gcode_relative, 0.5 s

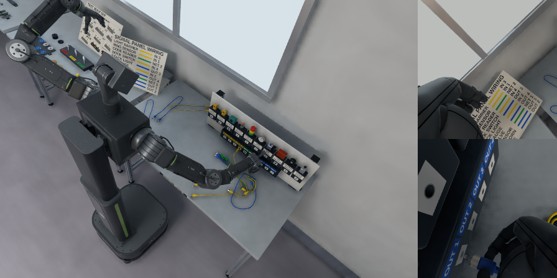R 593 -471 53, 54 59 -60, -2 -71 -71, 3, tips 14 27 91, 16 49 92, 5 38 53, -9 36 47, -18 35 43. L 289 444 587, 0 0 -100, -100 0 0, 81, tips 13 10 103, 18 -89 104, 3 -90 105, -11 -90 102, -24 -88 86. Base. Camera -333 -715 1390, 52 32 -79, 65 -75 13

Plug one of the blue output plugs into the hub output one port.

T1 G91 G1 X4.0 Y0.1 Z-0.5 A0.0 B0.0 C0.0 S0.0
